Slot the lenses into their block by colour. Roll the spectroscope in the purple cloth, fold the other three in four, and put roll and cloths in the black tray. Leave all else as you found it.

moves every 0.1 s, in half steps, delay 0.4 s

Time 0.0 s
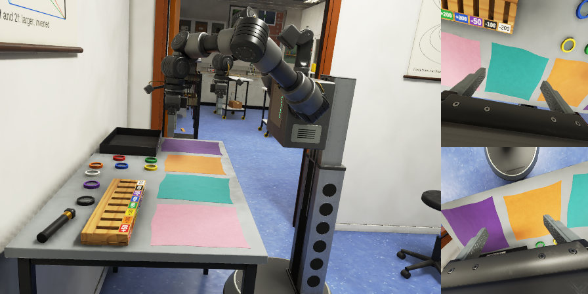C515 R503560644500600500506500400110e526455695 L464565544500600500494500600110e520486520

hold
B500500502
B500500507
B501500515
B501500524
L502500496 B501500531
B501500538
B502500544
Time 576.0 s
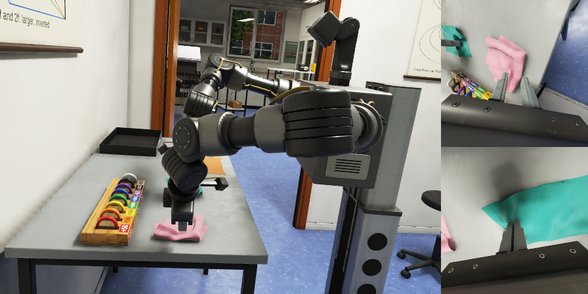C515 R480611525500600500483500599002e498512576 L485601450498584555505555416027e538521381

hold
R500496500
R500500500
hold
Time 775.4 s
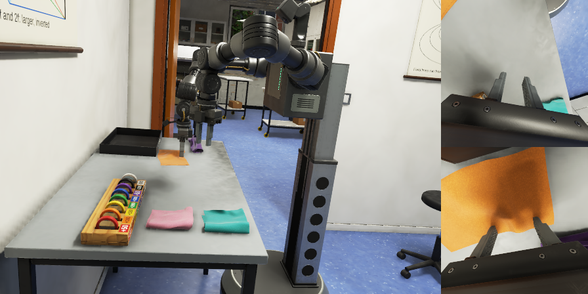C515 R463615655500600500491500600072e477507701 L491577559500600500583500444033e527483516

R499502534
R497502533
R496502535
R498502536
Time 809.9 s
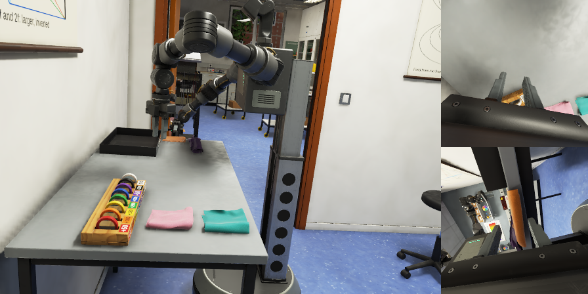C515 R444614743507509401499600509054e490550793 L449577570500600500580500440033e483483526

R500500489500500500495
hold
R500498496
R499498497500502500491
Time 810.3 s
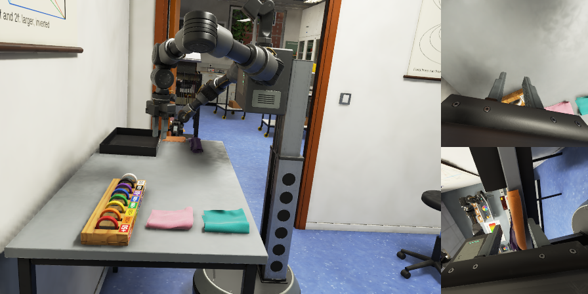C515 R444614741507509401499600509051e490550793 L449577570500600500580500440033e483483526

hold
hold
R502500501500500500492
hold
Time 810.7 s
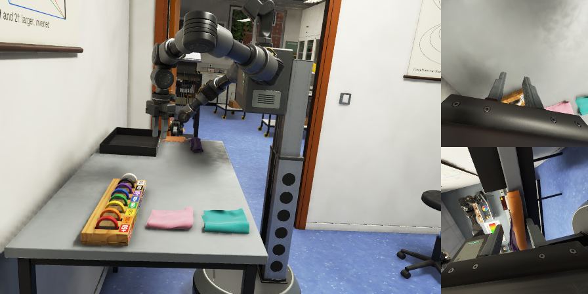C515 R444614739507509401499600509046e490550793 L449577570500600500580500440033e483483526

hold
hold
R500500500500500500471
hold
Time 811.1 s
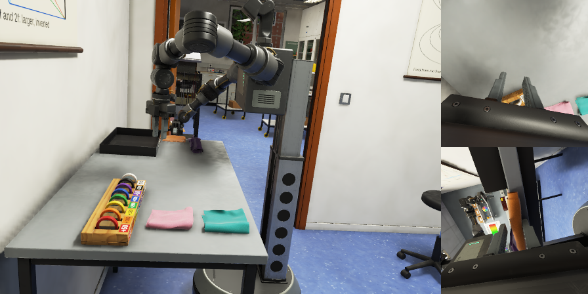C515 R444614739507509401499600509029e490550793 L449577570500600500580500440033e483483526

hold
hold
hold
hold
hold
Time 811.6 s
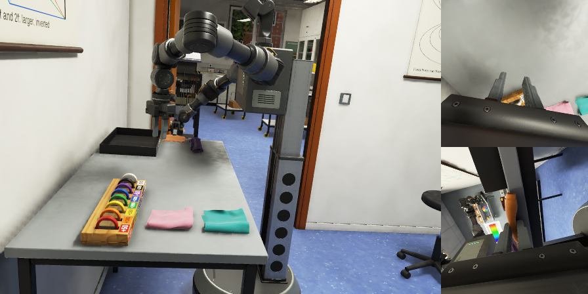C515 R444614739506509401499600509011e490550793 L449577570500600500580500440033e483483526

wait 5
R500490496506498501500
R501478494515498500500
R499468491523500501500
R500462489530500502500
R503460488532498503500
R502462486532498503500
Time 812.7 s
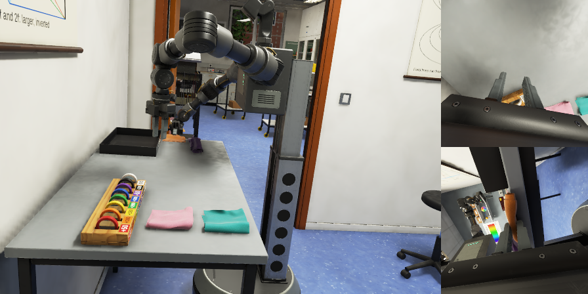C515 R444613738507512401499599512011e490549794 L449577571500600500580500440033e483483526

R501466483532500503500
R501468483532500503500
R501468483532500503500
R501468483532500503500e497452507
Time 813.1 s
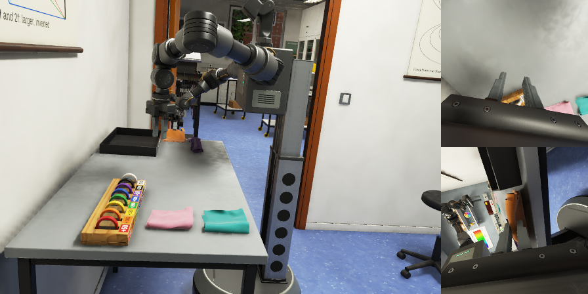C515 R444605736507533406498594533011e491533802 L449577570500600500580500440033e483483526

R501466483532500501500
R499466482532500501500
R496468483530504500500
R494468484530506500500
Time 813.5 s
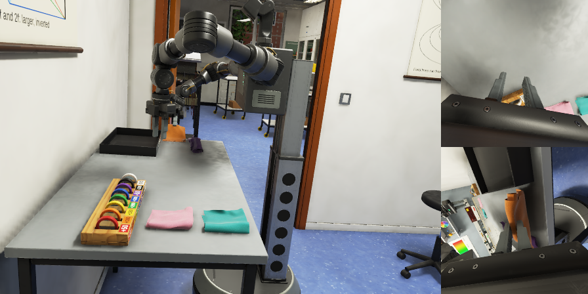C515 R444598732506554416496584554011e493522805 L449577571500600500580500440033e483483526

R493468486530508500500
R493466486530508500500
R493466486530508500500
R493466486530510500500
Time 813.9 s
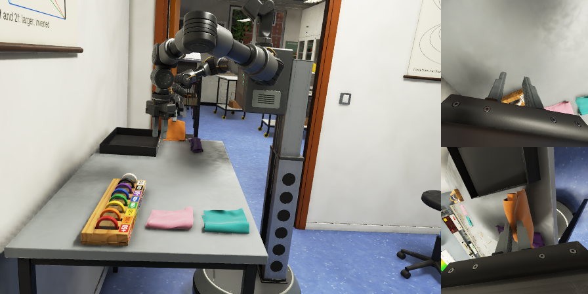C515 R444591729504573431498569573003e492513806 L449577570500600500580500440033e483483526

R489468485529512499500
R487472486527514498500
R481478488524518499500
R475482487522522499500
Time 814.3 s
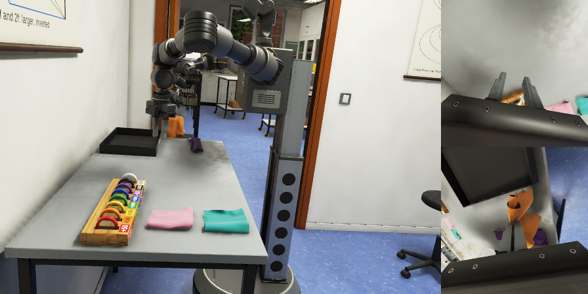C515 R442584726500586450503550586003e487507803 L449577571500600500580500440033e483483526

R473486486519524497500
R472486488516526498500e462470458
R472488488516528498500
R472486488518528499500
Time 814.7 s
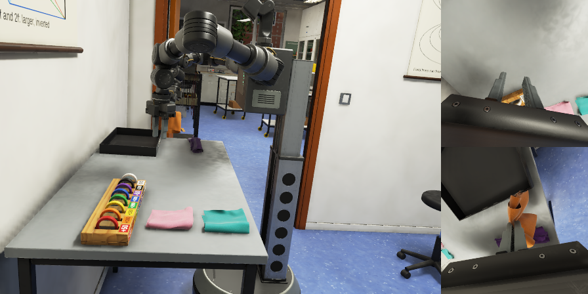C515 R439578723496594467514533593003e477500796 L449577570500600500580500440033e483483526

R472486488518526499500
R472486488518526499500e463466443
R472488488516528498500e467456438
R471488487513528499500e473456441
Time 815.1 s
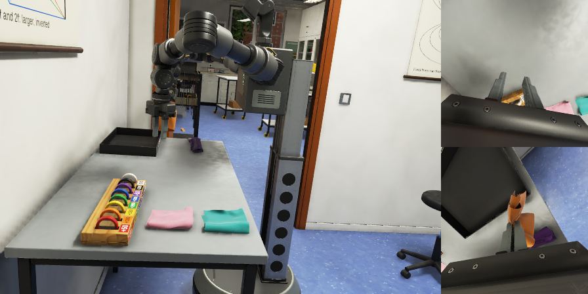C515 R433576720492598481534521592003e469494786 L449577571500600500580500440033e483483526

R466492488506528501500e482468455
R461496490500528504500e487482469
R460498492497528507500e490500483
R458500491496530509500e490508487
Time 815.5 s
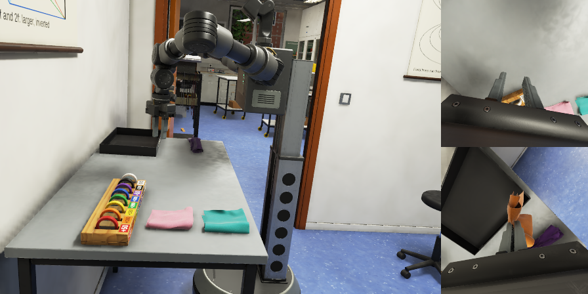C515 R427573718491599495552509585003e461487774 L449577570500600500580500440033e483483526

R458500491493530510500e493508491
R456500490493530510500
R456498490493530510500
R457500488494530508500
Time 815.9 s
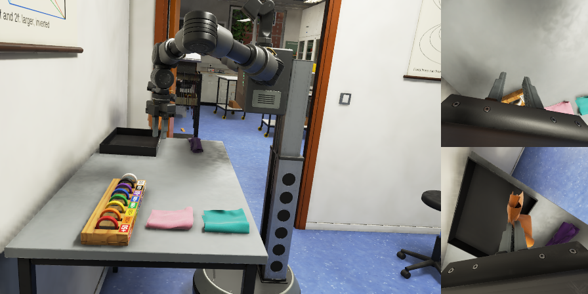C515 R418572716487599497568511572003e457483767 L449577570500600500580500440033e483483526

R456500490492530508500
R456500492492530509500
R454502491493528512500
R451506488493528512500
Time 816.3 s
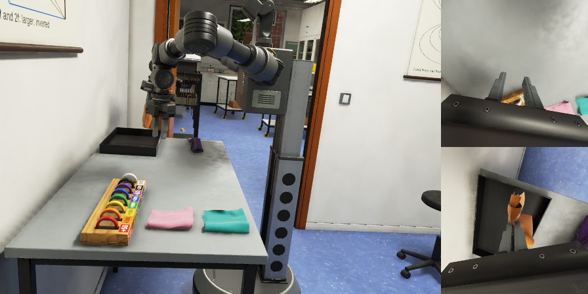C515 R409572714479598497582519554003e455485764 L449577570500600500580500440033e483483526

R445510485491526511500
R443512487490526513500
R445516487490524513500
R450518490491520511500
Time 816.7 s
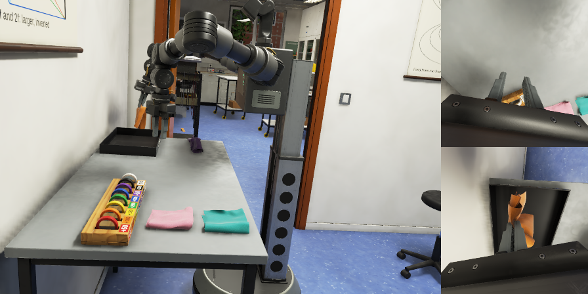C515 R399572712472596497590528534003e453487761 L449577571500600500580500440033e483483526

R463528491493514510500
R476538496497510507500
R486538496498504506500
R494530498
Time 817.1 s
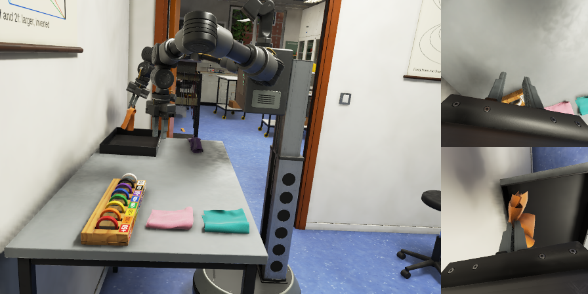C515 R387576709463593496592537515003e450492756 L449577570500600500580500440033e483483526

R497516501499500502500
R500504500
hold
hold
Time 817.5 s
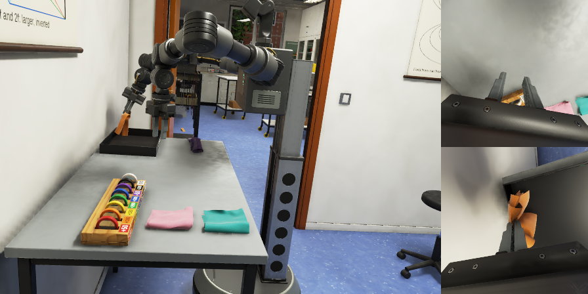C515 R382583708458591496590542508003e448499754 L449577570500600500580500440033e483483526

R500500500
hold
hold
hold
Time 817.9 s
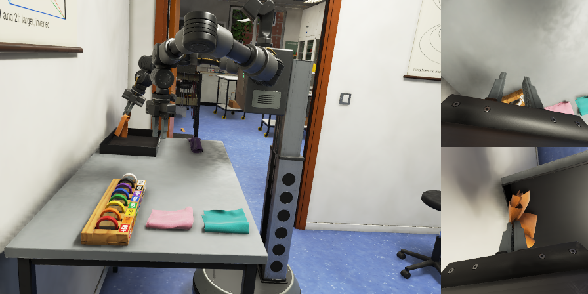C515 R382584708458591496590542508003e448500754 L449577570500600500580500440033e483483526

hold
hold
hold
hold
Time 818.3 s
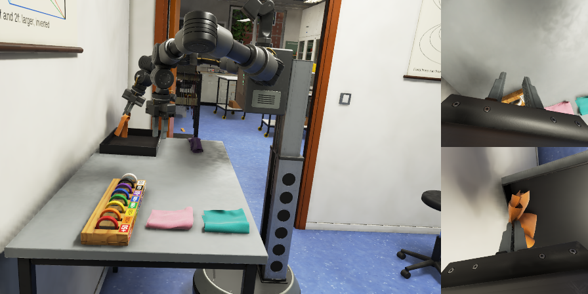C515 R381584708458591496590542508003e448500754 L449577570500600500580500440033e483483526

R496500500499502502500
R491500501499504502500
R488500502499504502500
R487498499501504503500
R487500499501504503500
R488500502500504504500
R488500502500504504500
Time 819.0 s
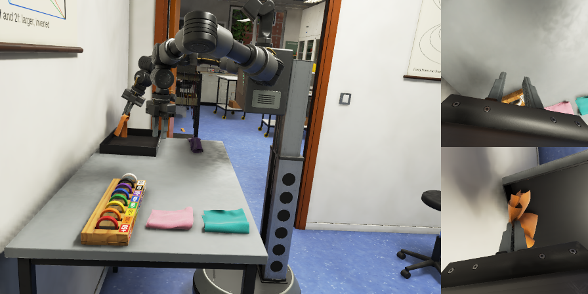C515 R380584708457590496590543507003e448501753 L449577570500600500580500440033e483483526

R488500502498504504500
R489500500498506504500
R489500500500506504500
R489502500500506504500
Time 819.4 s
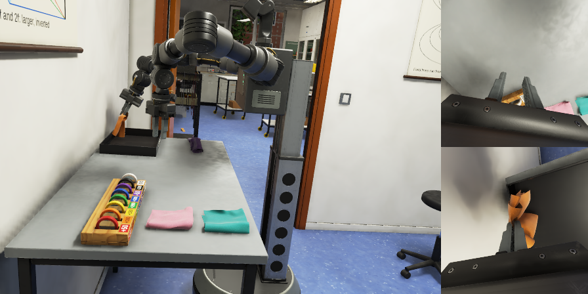C515 R378584708455589498589545504003e448501752 L449577570500600500580500440033e483483526

R491502501500508504500
R493500501500508504500
hold
hold
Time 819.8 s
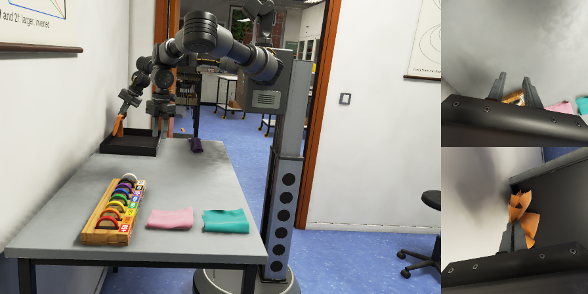C515 R375584708453588499588547501003e447502751 L449577571500600500580500440033e483483526

R500500500
hold
R500504500
R502508501
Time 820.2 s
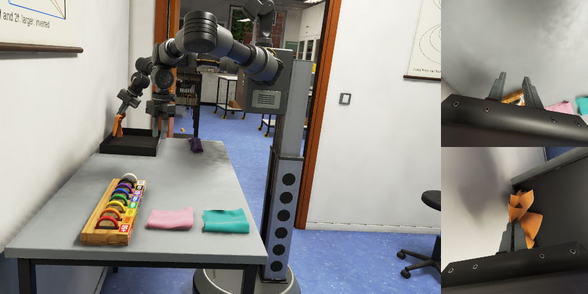C515 R374585708450587502587550497003e447503749 L449577570500600500580500440033e483483526

R502510501
R502510501
R502512501
R502512501
R502510501
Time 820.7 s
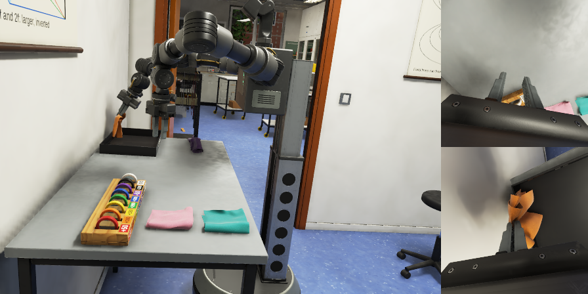C515 R374586708450587502587550497003e447504749 L449577570500600500580500440033e483483526

R504508500
R506508501500498500500
R508508501
R510508502500498500500
